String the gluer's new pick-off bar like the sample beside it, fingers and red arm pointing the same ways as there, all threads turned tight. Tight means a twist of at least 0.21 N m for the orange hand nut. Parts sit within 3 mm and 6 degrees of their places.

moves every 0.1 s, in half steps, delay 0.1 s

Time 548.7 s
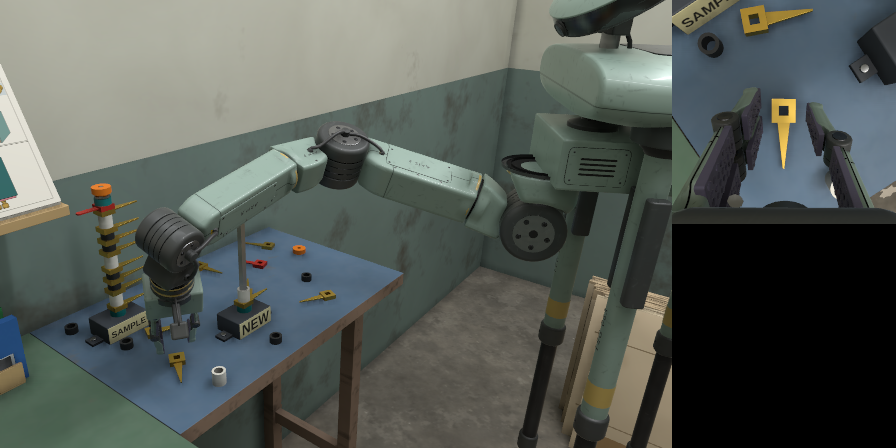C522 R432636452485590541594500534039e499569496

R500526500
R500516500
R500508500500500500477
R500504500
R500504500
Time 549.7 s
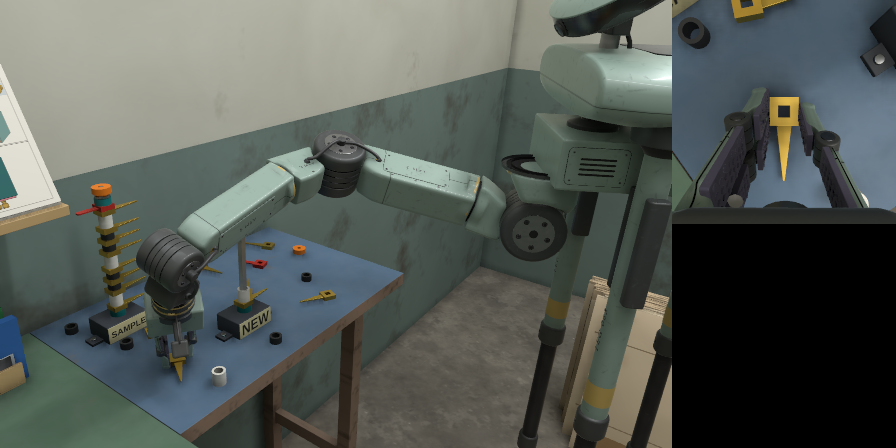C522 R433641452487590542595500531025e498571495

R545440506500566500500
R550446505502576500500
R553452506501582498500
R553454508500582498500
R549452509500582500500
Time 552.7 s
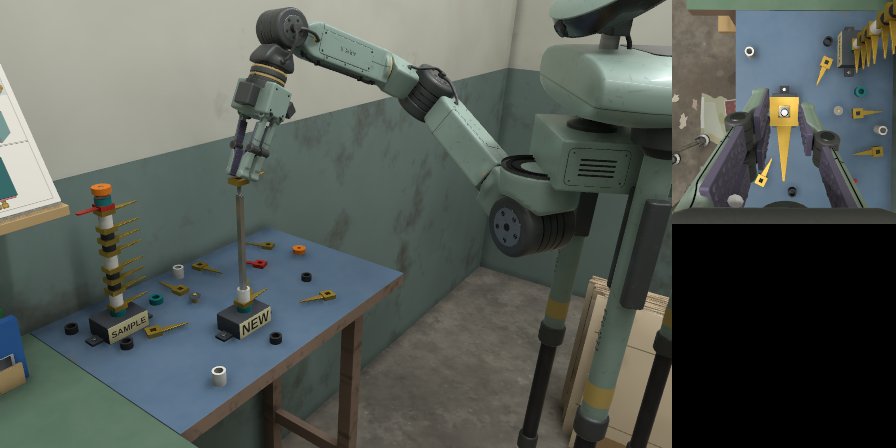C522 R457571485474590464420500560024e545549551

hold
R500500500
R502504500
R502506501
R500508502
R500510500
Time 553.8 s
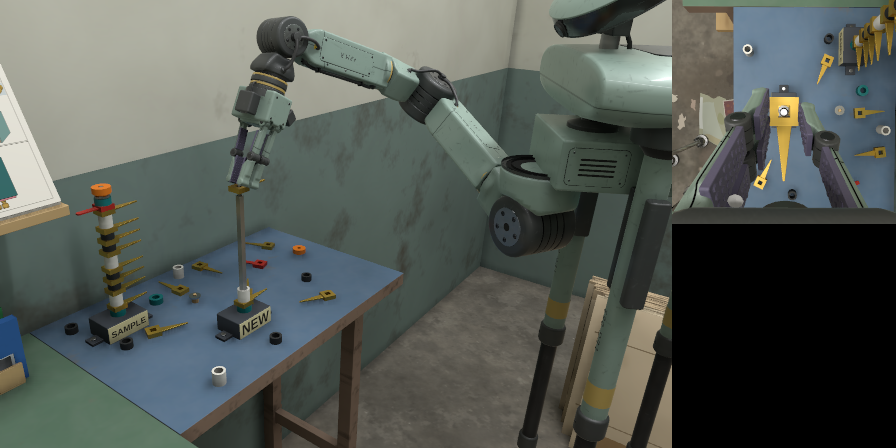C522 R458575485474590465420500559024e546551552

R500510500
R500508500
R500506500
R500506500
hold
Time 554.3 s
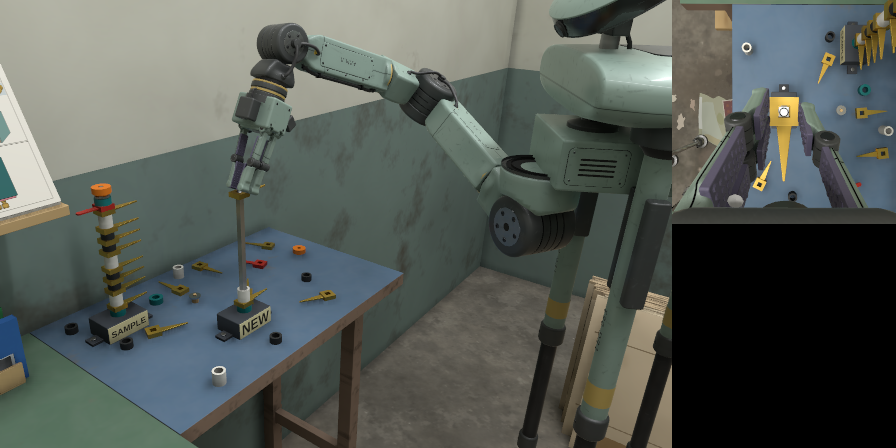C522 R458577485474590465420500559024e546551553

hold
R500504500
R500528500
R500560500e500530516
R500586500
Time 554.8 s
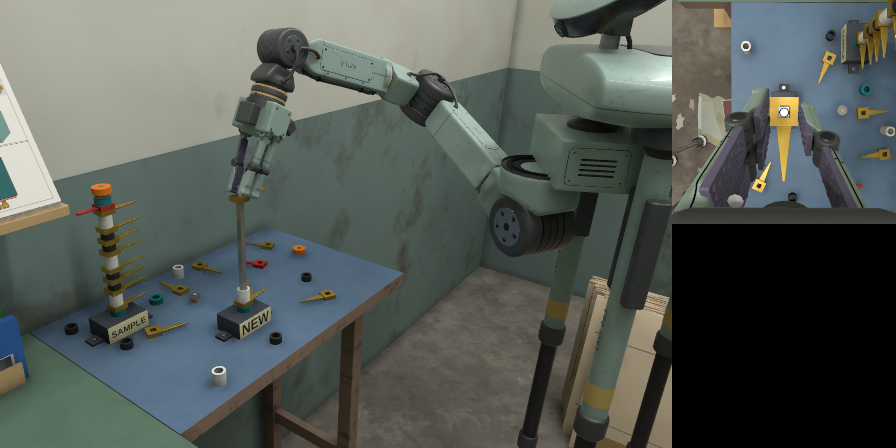C522 R458581485474590465420500559024e546553553

R500606500
R500610500
R500614500
R500598500e497544515
R502584500
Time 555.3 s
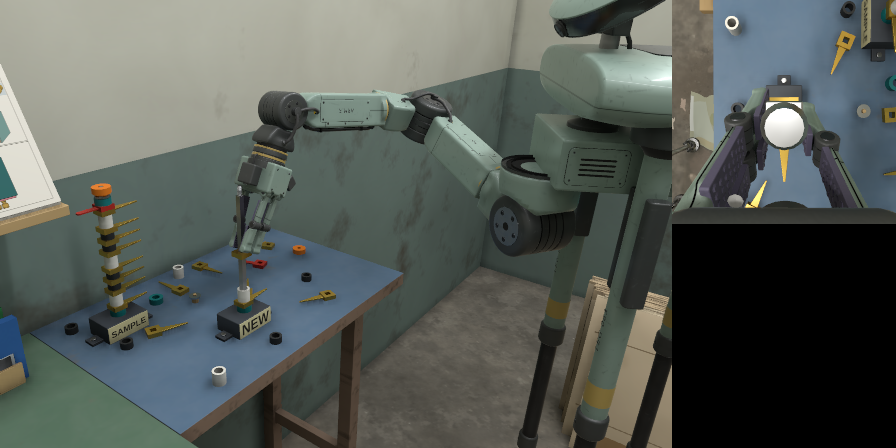C522 R457609485474590465420500559024e547564559

R502556500
R500532500500500500514
R500512500
hold
hold
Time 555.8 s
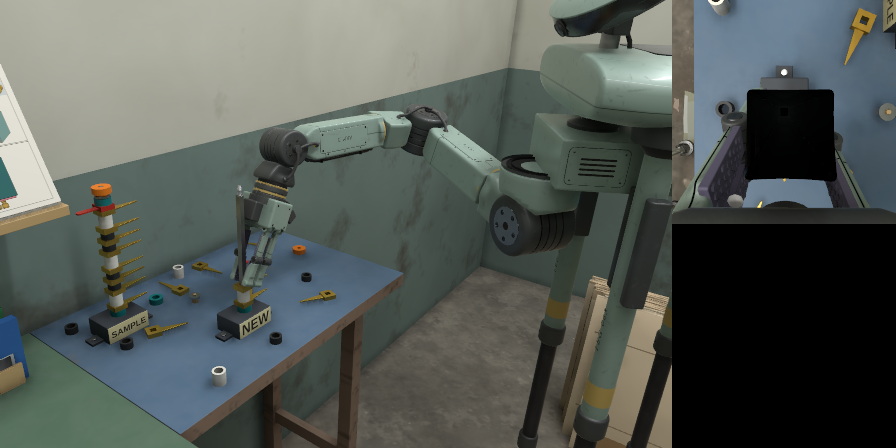C522 R458623485474590464420500559031e546571561

hold
R500500500
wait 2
R517478521
R534458539500498500500
R540458540500496500500
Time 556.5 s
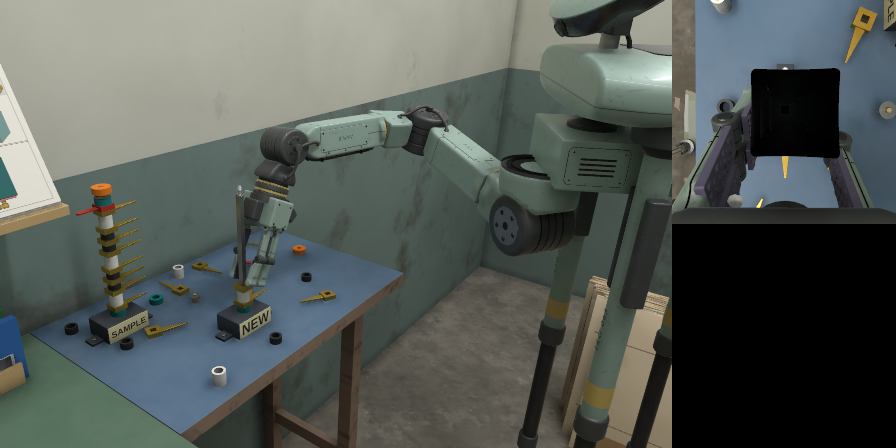C522 R459621487474590464420500559039e548570562

R540470530500494500500
R541492509498488500500
R544514488498484500500
R540530462498482500500
R531540441496480501500e484530502
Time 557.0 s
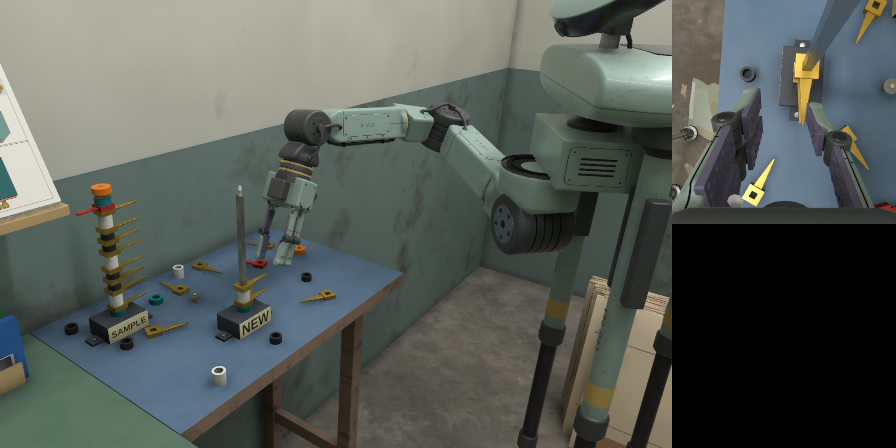C522 R471616492476589462415500552039e559571566

R513554425496480501500e457538494
R496564421496484501500
R492562438496488501500
R493552461498492500500
R496526484
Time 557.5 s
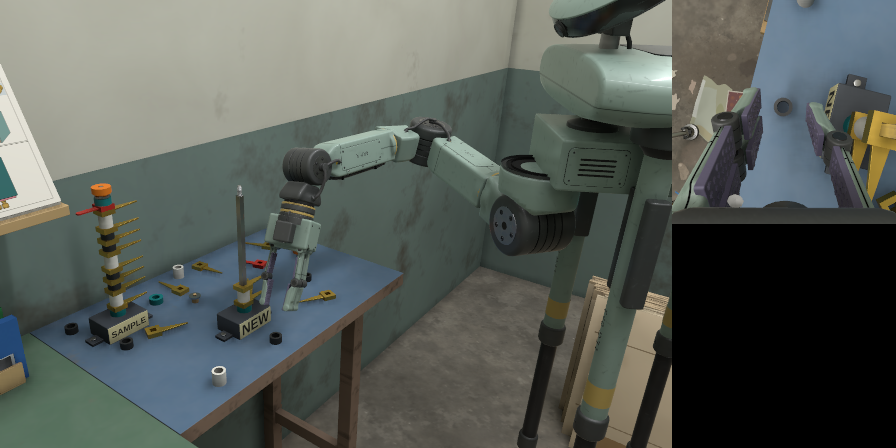C522 R474631473482588455407500538039e549579564

R499508494
R500500500
hold
R499504502
R498522500
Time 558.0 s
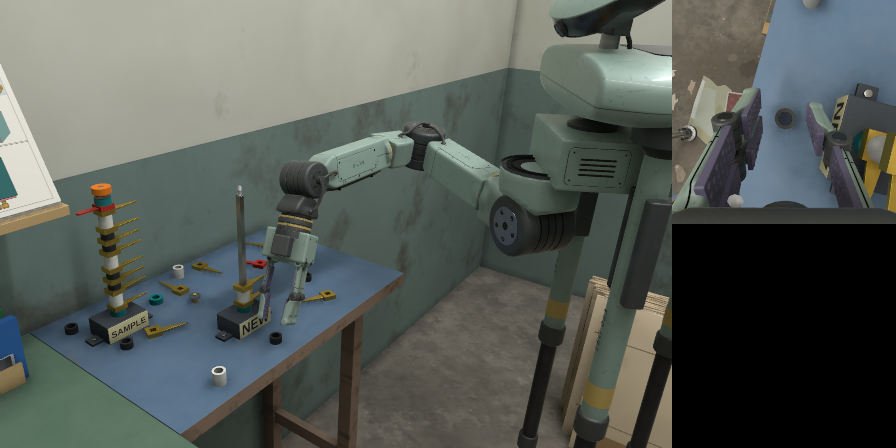C522 R473634471482588455407500537039e547580563

R498538499
R500538498
R500526500
R500514502
R500508500500500500474
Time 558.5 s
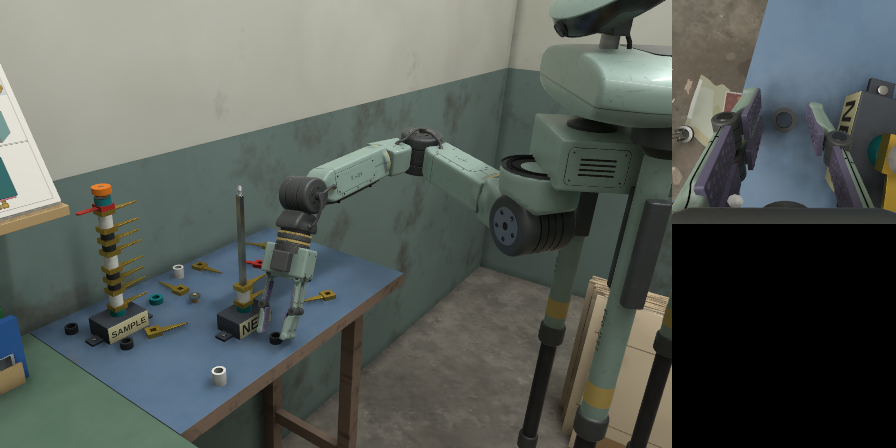C522 R473642471482588455407500537039e546584564

R500504500
R500504500
hold
hold
hold
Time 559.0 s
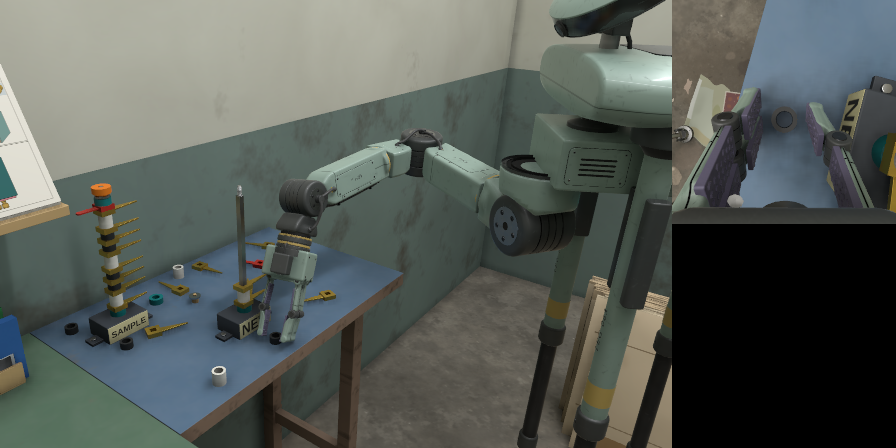C522 R473643471483587455407500537037e546584564

hold
hold
hold
R500470500
R500438502
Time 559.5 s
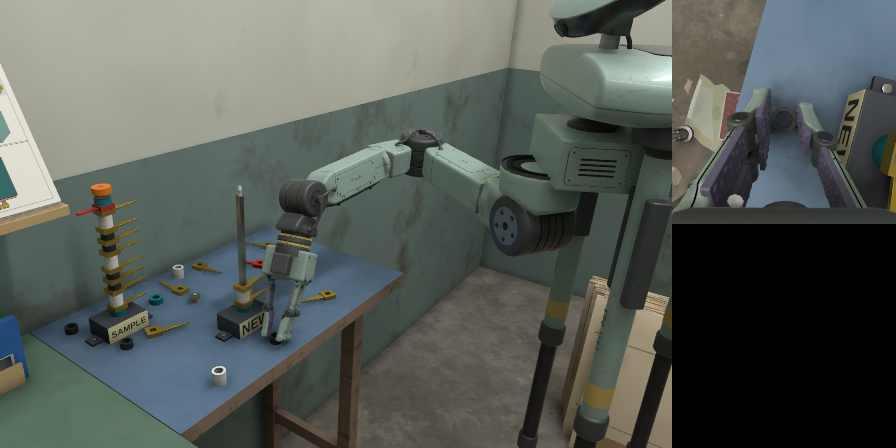C522 R473643471483588455407500537022e546584564

R503410503
R503394505e510460498
R504388509500498500500e512460497
R509386514500496500500e514462497
R513386522500494500500
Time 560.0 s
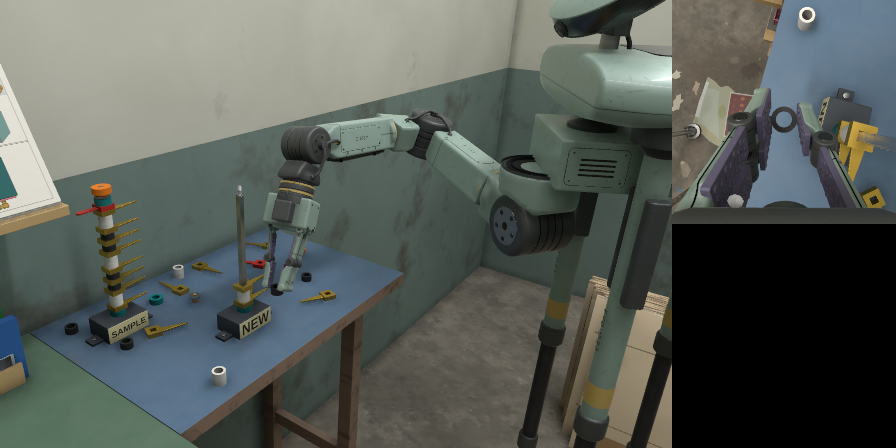C522 R474615473482588455407500536022e549574563

R513388528500494500500
R505388532500494498500
R494390528498494499500
R479390523500494500500e478464478
R461398519500494500500
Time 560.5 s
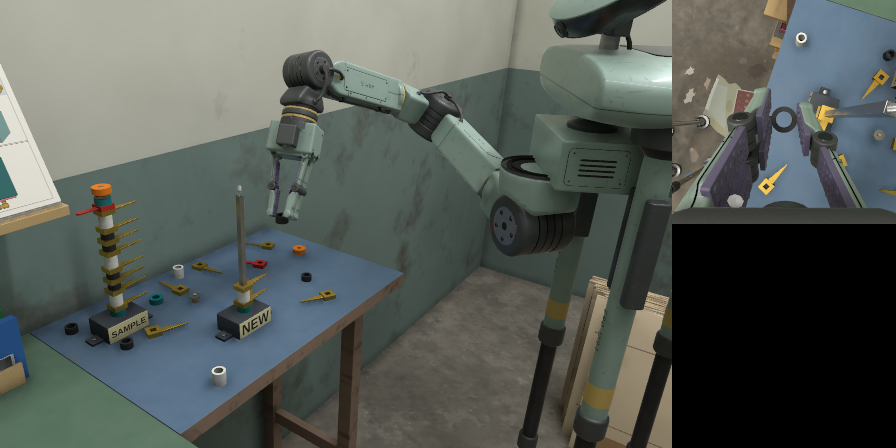C522 R475584481485587454405500531022e552563561

R446418515500494500500
R437442511500494500500
R440468506500492500500
R449492504500494502500
R466516502500496502500
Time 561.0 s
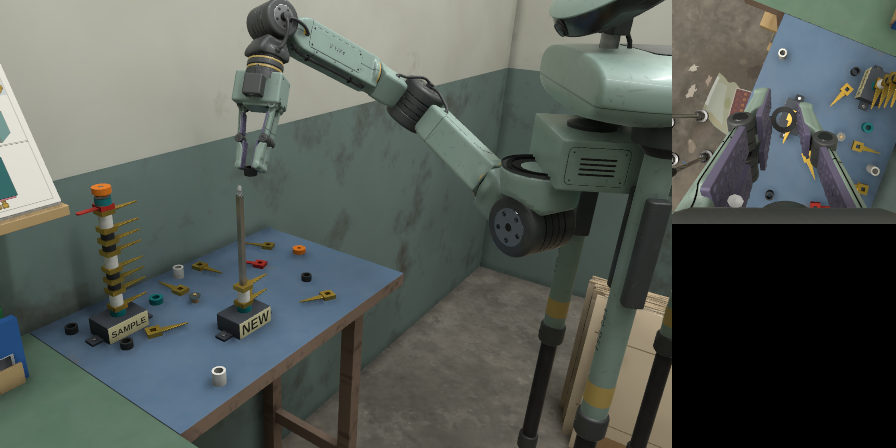C522 R460567484489587453403501524022e540555551

R482528502
R492522502
R498508500
hold
hold
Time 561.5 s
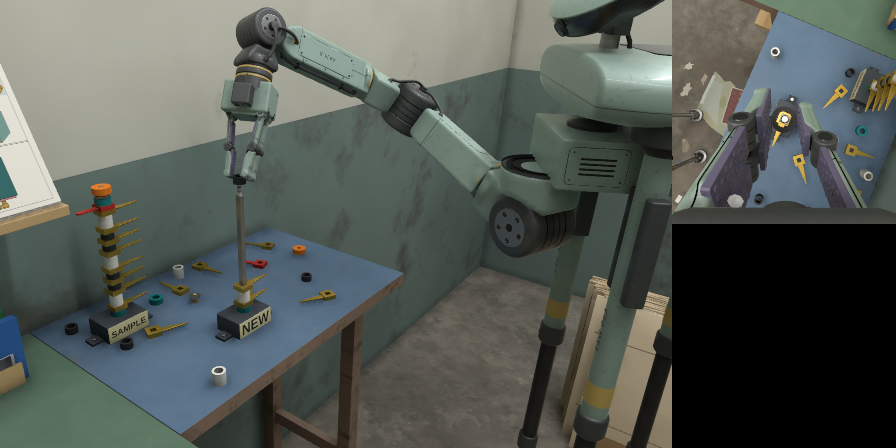C522 R457571484489587453403500523022e536557550

hold
R498504500
R498508500
R500510500
R500510502
R500510502
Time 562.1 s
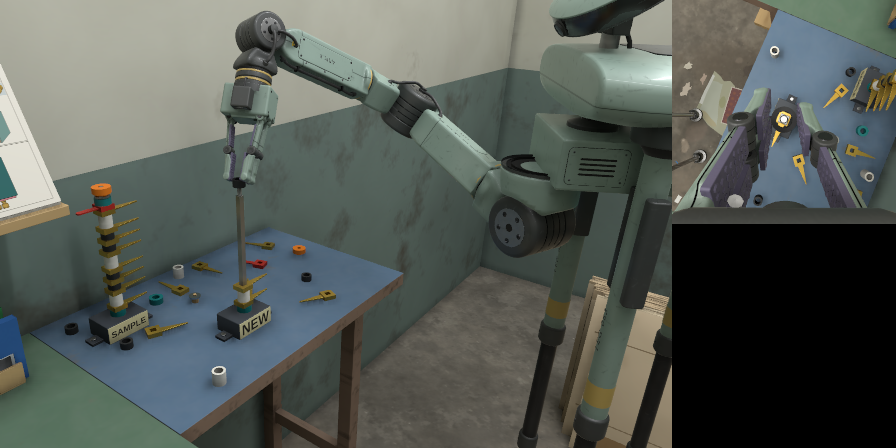C522 R457573484489587453403500523022e536558550

R500512500
R500512498
R500512500
R500510500
R500508500
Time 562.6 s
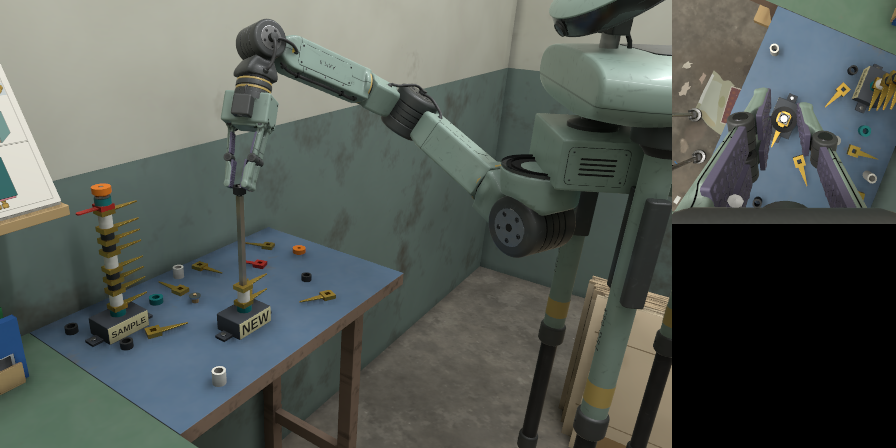C522 R457576484489587453403500523022e537559551

R500508500
R500506500
R500506500
hold
hold
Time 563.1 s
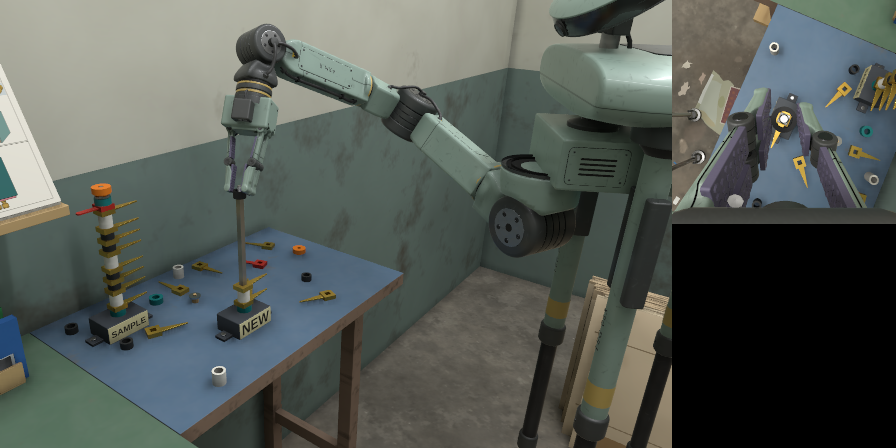C522 R457578484489587453403500523022e537560552

R500504500
R500528500
R500556500
R500584500e505548521
R500600500
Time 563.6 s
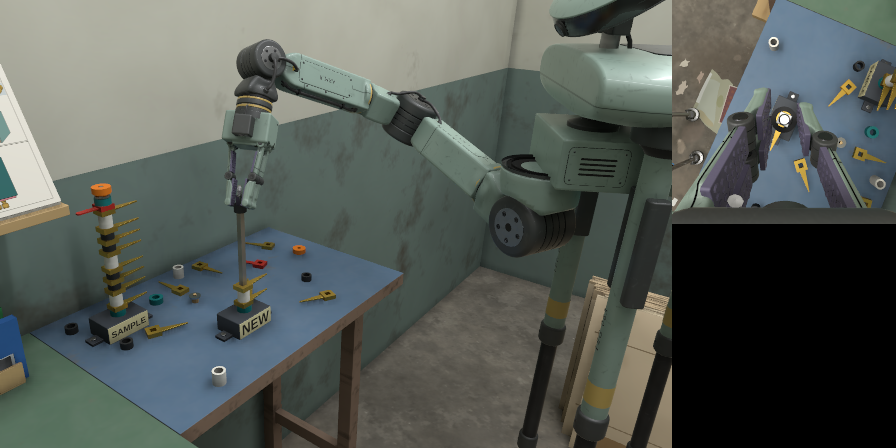C522 R457587484489587453403500523022e538563554

R500608500
R500604500
R500594500
R500582500
R500554502
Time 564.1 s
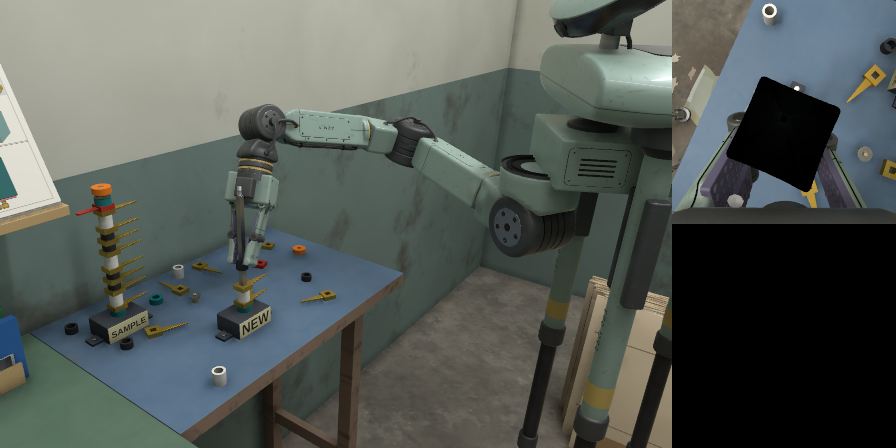C522 R456615484489587452403500523022e539577559

R500528502500500500517
R500512500
hold
hold
hold
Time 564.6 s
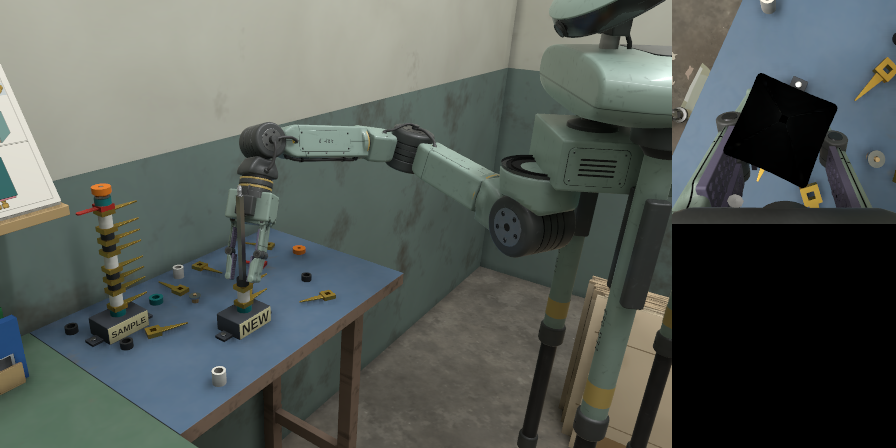C522 R456621484489587452403500523038e540581560

hold
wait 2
R507486529
R511474557502498500500e526500514
R511472565502496500500
R506482562502492500500
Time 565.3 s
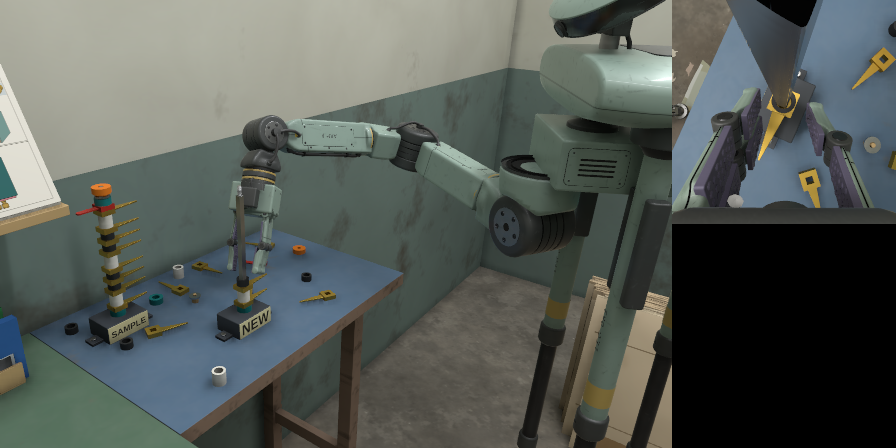C522 R458618490489588453403500523039e543581561

R500492560502486500500
R495502559504482499500
R490518545506482499500
R488536536506482499500
R483558535504480499500
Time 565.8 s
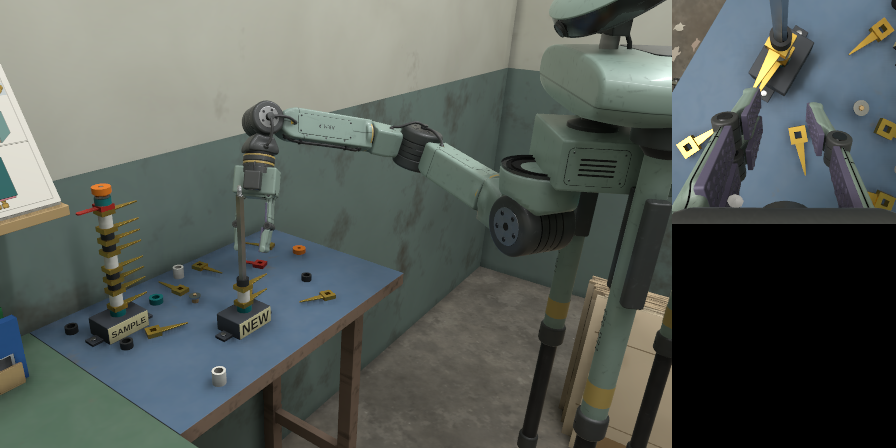C522 R458617506496589454400500510039e544582562

R480574536502478501500
R482570529502482501500
R490554517502488500500
R496530507
hold
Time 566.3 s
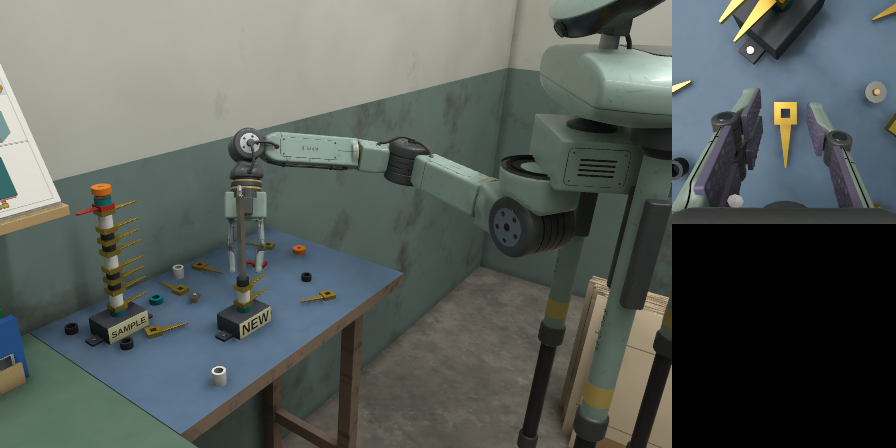C522 R453633514504590456400500493039e539590560

hold
hold
R498520500
R498538500500502500500
R500536498
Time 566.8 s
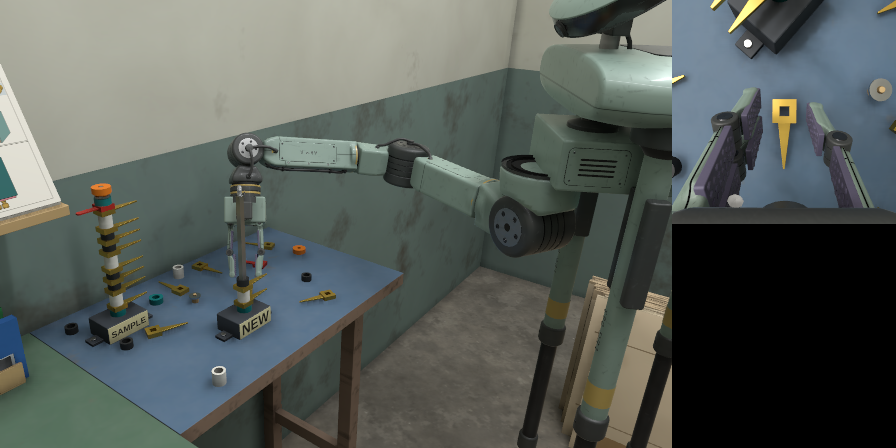C522 R453636514504590456400500492039e539591560

R500524500
R500516500
R500510500500500500477
hold
R500502500
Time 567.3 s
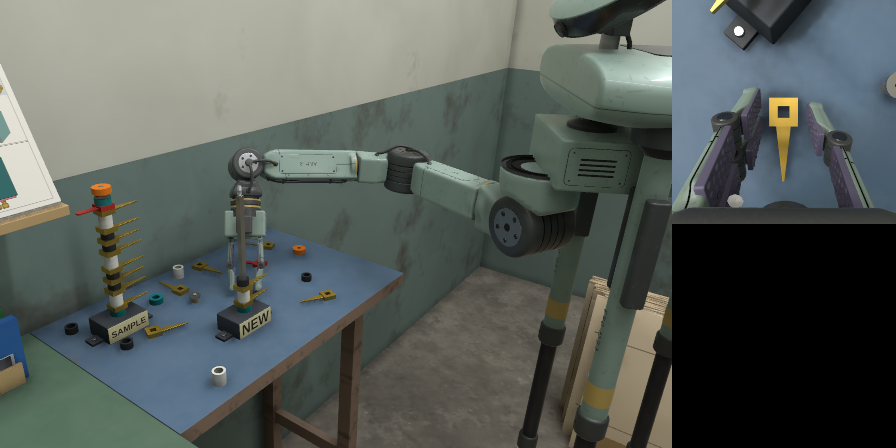C522 R453643514503590456400500493038e539594560

hold
hold
R502470500500502500500
R503434497500504500500
R509406494500508502500
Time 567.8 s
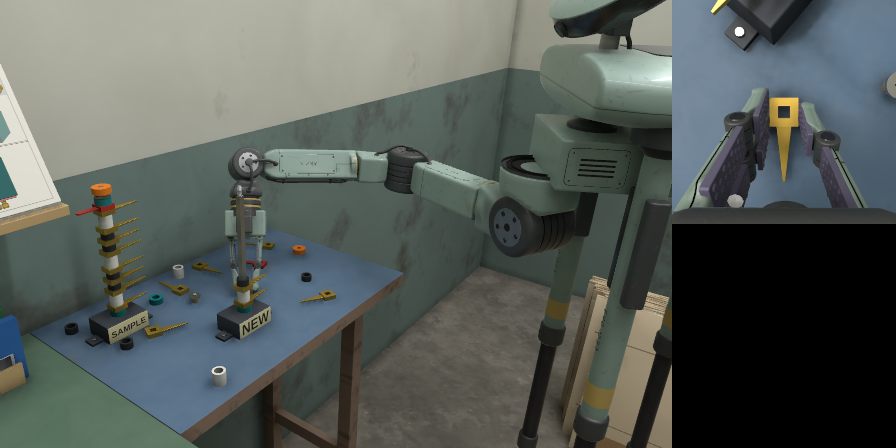C522 R453641514503590456400500494025e539593560

R514392491500512500500e511452504
R516386488500518500500
R517386484500520500500
R516386480500520498500
R515388476498522499500
